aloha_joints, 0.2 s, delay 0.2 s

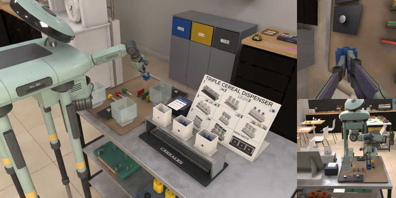R joints -67 89 73 105 103 85 47, 804 133 124, 46 -1 -89, -88 -12 -46, 2. Torso joints 612. Base. Camera -250 -961 892, 59 59 -54, 71 -71 0
[-1.169, 1.553, 1.267, 1.825, 1.793, 1.477, 0.818, 0.01, 0.612, 0.000, 0.000, 0.000]

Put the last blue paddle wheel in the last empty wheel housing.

[-1.076, 1.675, 1.144, 1.855, 1.622, 1.669, 0.412, 0.00, 0.610, 0.000, 0.000, 0.000]
